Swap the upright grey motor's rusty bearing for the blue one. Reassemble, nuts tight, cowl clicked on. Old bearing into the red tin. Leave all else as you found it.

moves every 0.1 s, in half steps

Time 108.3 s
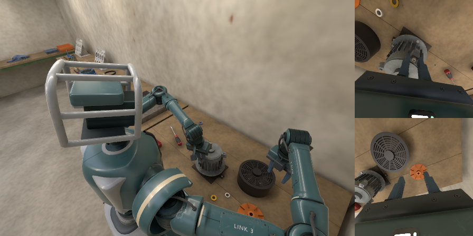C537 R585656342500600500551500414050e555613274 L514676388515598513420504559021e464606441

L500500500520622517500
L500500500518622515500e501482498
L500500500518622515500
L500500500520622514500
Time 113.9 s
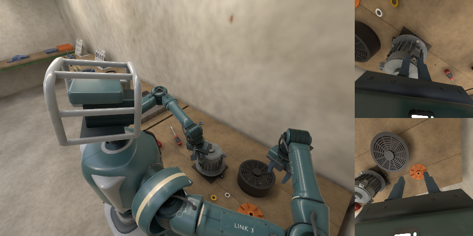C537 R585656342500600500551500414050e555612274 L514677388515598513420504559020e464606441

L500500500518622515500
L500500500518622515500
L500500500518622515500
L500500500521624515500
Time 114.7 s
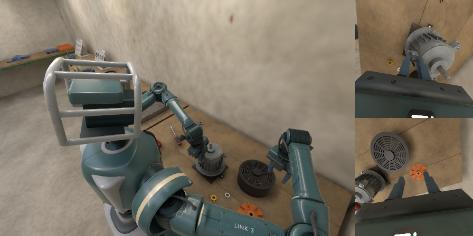C537 R585656342500600500551500414050e555612274 L514677388515598513574480565020e464600440

L500500500518622515500
L500500500520622517500
L500500500521622515500
L500500500520622514500e501486496
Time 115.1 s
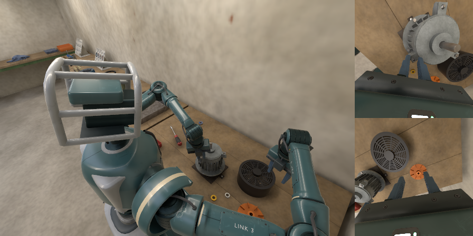C537 R585656342500600500551500414050e555612274 L514676388515598513598487482020e465598439

L500500500518622515500
L500500500520622517500
L500500500520622517500
L500500500520622517500
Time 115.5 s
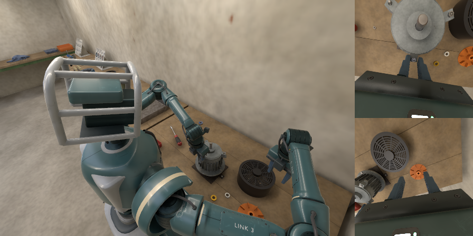C537 R585656342500600500551500414050e555611274 L514676388515598513549504413020e465596438

L500502500520622517500
L500502500518622515500e500492497
L500502500517614514500
L500500500514574509500
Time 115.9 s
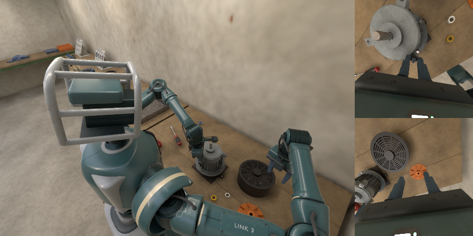C537 R585656342500600500551500414050e555612274 L514677388515598513469517407020e465595438

L500500500506530502500
hold
hold
L500500500494466498489
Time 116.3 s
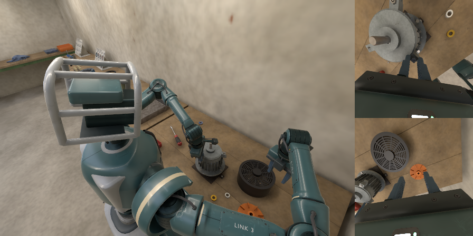C537 R585656342500600500551500414050e555612274 L514677388516598513463518409020e465594438

L500500500488430493500
L500500500485400487500
L500500500482386485500e500500500
L500500500482380485500
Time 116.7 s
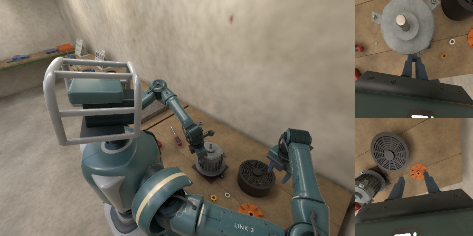C537 R585656342500600500551500414050e555612274 L514677388515598513537507407010e465595438

L500500500480378483497
L500500500480378483500
L500500500479378485500
L501500498479378485500
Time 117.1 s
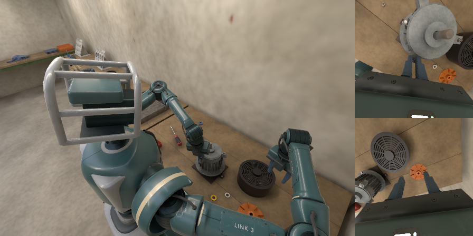C537 R585656342500600500551500414050e555612274 L514677388514598513594490469010e465597439

L501500498480378483500
L501500498480378483500e500504500
L501500498480378483500
L501500498480378483500
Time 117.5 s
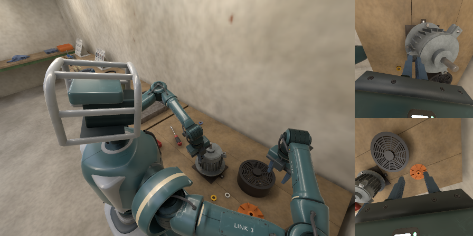C537 R585656342500600500551500414050e555612274 L514677388514598513582481554010e465599439

L501500498480378483500
L501500498480378483500
L501500498480378483500
L501500498480378483500
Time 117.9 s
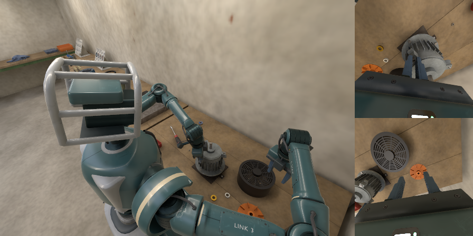C537 R585656342500600500551500414050e555612274 L514677388515598513509486599010e464602440

L501500498480378483500
L501500498480378483500e498514506
L501500498480378483500
L501500498480378483500
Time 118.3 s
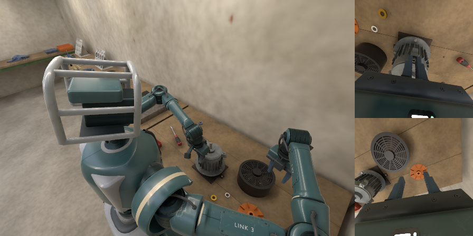C537 R585656342500600500551500414050e555611274 L514677388515598513429502570010e464605441

L501500498480378483500e499512502
L501502498479378485500
L501500498482386485500
L501500498488426490500
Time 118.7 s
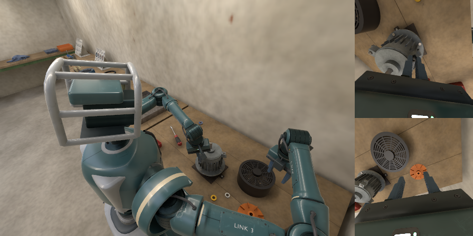C537 R585656342500600500551500414050e555612274 L514677388515598513401515502010e464608441

L501500498494470495500
hold
hold
L501498498503518503511
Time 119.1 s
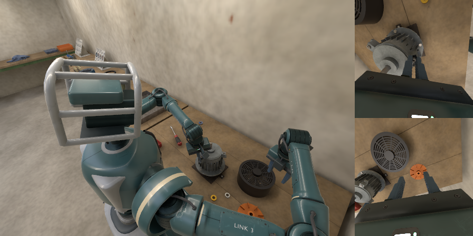C537 R585656342500600500551500414050e555612274 L514677388515598513402516489010e464609442

L501494498506538505500
L502496501509572511500
L499498502511600515500
L499500502513612516500
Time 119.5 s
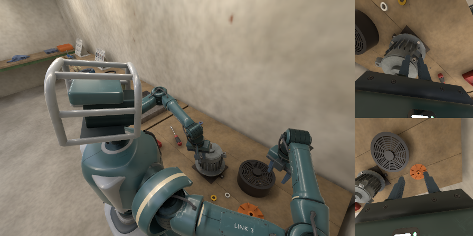C537 R585656342500600500551500414050e555612274 L514676388514598511411507544021e464607442

L500500500513616516500e500482497
L500500500513616516500
L500500500513618516500
L500498500511618515500
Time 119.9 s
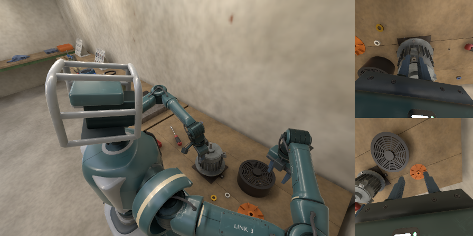C537 R585656342500600500551500414050e555612274 L514676388511599509473494596021e464605441

L500500500508618515500
L502500501507616514500
L500500500507616511500
L500500500507618511500e500492500
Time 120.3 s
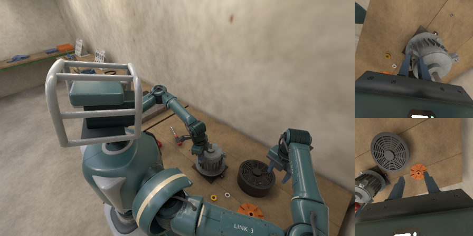C537 R585656342500600500551500414050e555612274 L514676388508600506554491584021e463605441

L500500500507618511500
L500500500505618510500
L499502502504618511500
L500500503504618508500
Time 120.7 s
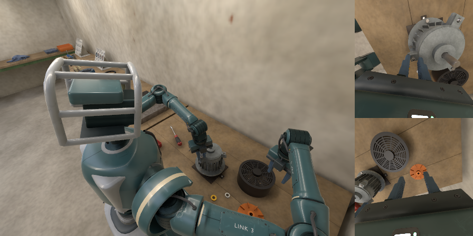C537 R585656342500600500551500414050e555612274 L514676388504600504599495515021e463604441

L500500500502618507500
L498500499502618507500
L500500500500620506500
L500500500500620506500
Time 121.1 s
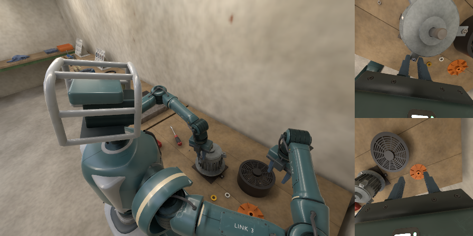C537 R585656342500600500551500414050e555612274 L514676388502600501576499436021e463606442

L500500500499618504500
L500502500499618504500
L500502500502618501500e501498498
L500502500501618498500
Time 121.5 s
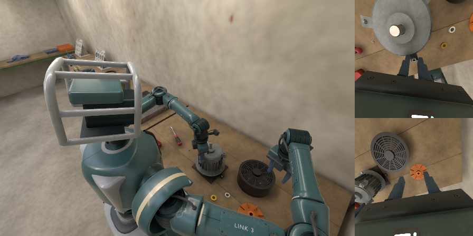C537 R585656342500600500551500414050e555612274 L514676388500600500503500400021e463607442

L500500500501610498500
L500500500502572501500
hold
L500500500500504500500
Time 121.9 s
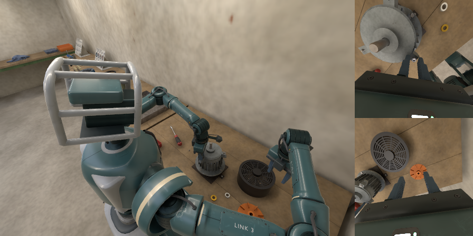C537 R585656342500600500551500414050e555612274 L514676388500600500461500408021e463607442

hold
hold
L500500500500484500480
L501500498500462500500
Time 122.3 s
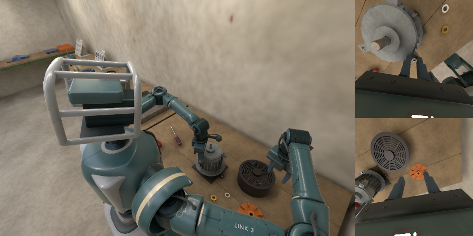C537 R585656342500600500551500414050e555612274 L514676388500600500468500405012e463607442

L500500500500426500500
L502498501499396502500
L500498500499382502500
L500496500500380500500
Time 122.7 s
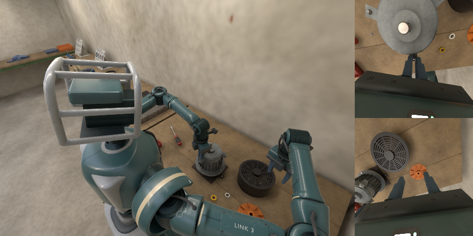C537 R585656342500600500551500414050e555612274 L514676388499600500539500408009e463607442

L500496500498378499500e498486499
L500496500498378499500
L500496500498378499500
L500496500500378500500
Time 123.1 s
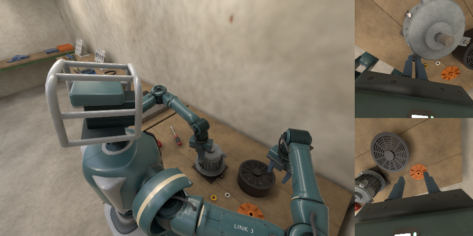C537 R585656342500600500551500414050e555612274 L514676388500600500596500471009e463605442

L500496500499378502500
L500496500497378500500
L500496500498378499500
L501496498500378500500
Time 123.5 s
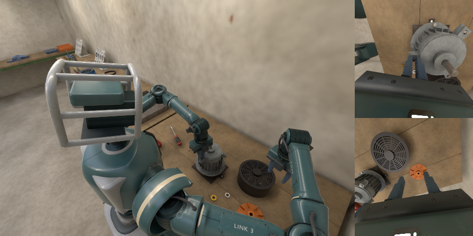C537 R585656342500600500551500414050e555612274 L513676388500600500584500555009e463604442

L503496500500378500500
L503496500500378500500
L503496500498378499500
L503496500498378499500
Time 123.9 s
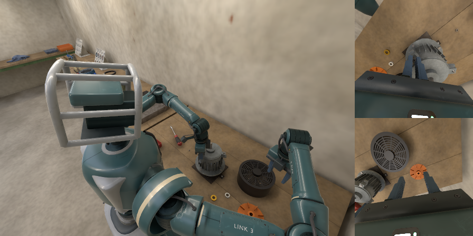C537 R585656342500600500551500414050e555612274 L513676388499600500523500597009e463603441

L502496501500378500500
L502496501500378500500
L502496501500378500500e504486495
L502496501500378500500
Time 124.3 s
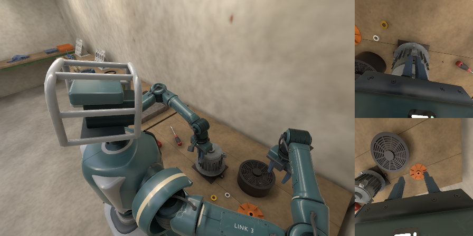C537 R585656342500600500551500414050e555612274 L513676388500600500440500580009e464602441

L502494501500378500500
L502496501500386500500
L500498500500426500500
hold
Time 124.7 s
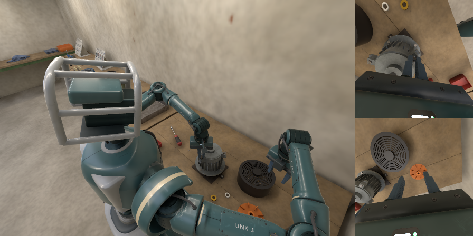C537 R585656342500600500551500414050e555611274 L514675388500600500401500516009e464600440

L498498499500496500500
hold
L500500500
hold
L500498500
L500488500
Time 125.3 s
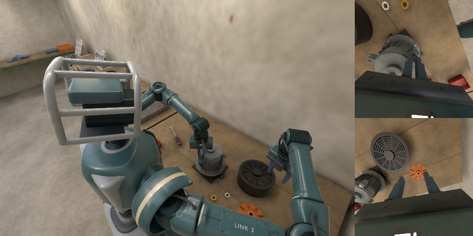C537 R585656342500600500551500414050e555611274 L514675388500600500401500516009e464599440

L499478502500504500500
L495472503500526500500
L488474505500552500500
L477478512500572500500
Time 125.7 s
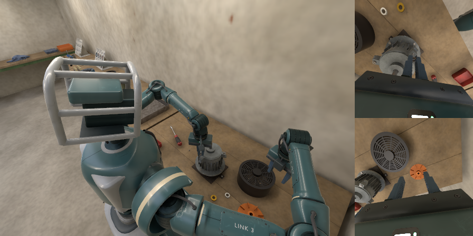C537 R585656342500600500551500414050e555611274 L513670388500600500404500528009e462597442

L466486519500582500500e469490524
L454496524500590500500
L447508526502598501500
L446518527502604501500
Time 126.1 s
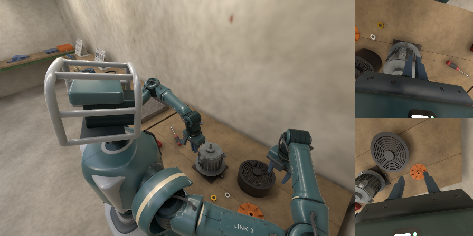C537 R585656342500600500551500414050e555612274 L504668393500600500445500583009e455597448

L447526529502606501500
L450534526500610500500
L454540524500614500500e462520526
L459544521501616498500e466516521
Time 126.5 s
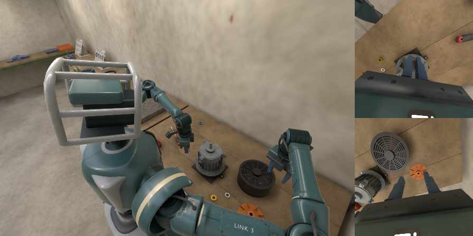C537 R585656342500600500551500414050e555612274 L493675398500600500520500598009e446602454

L462548520501616498500e473520516
L465552517502616501500e476526516
L470554517502614501500e484520510
L474560512500612500500
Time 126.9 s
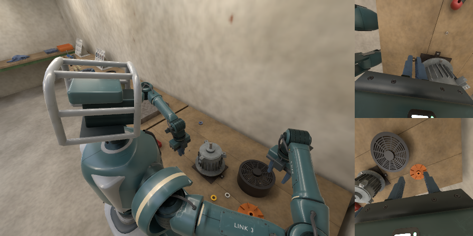C537 R585656342500600500551500414050e555612274 L486684402499600500580500560009e441606457

L480558512501610498500
L482562509500606500500
L486562507500600500500e506520500
L490564505500594500500e510518495
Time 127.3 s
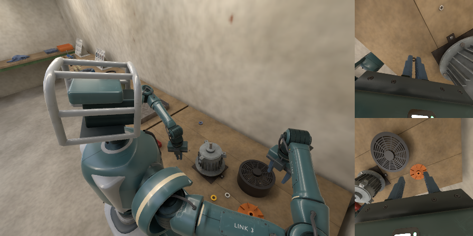C537 R585656342500600500551500414050e555611274 L482699404499600500598501478009e440611458

L493562505501588498500e514520493
L495560503501580498500e518518491
L499552502500568500500e519516490
L500542500500542500500
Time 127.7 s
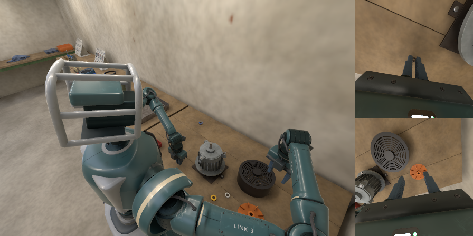C537 R585656342500600500551500414050e555612274 L481710405500600500574500432009e444615456

L500532500
L500518500
hold
L500500500
L500500500500500500500
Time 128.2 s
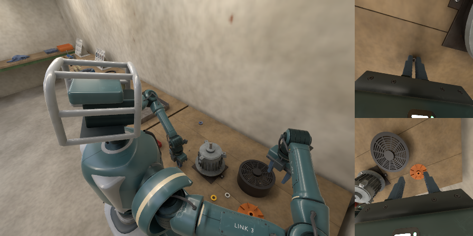C537 R585656342500600500551500414050e555612274 L481715405500600500565500424009e445618455

hold
L500504500
L499508502
L499510502
L502510501
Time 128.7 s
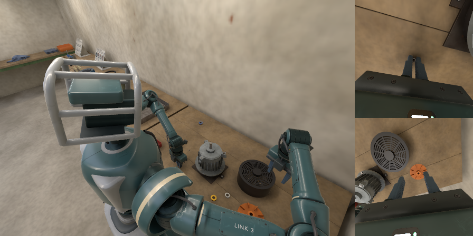C537 R585656342500600500551500414050e555612274 L480716405500600500565500424009e445618455

L500500500
hold
hold
hold
hold
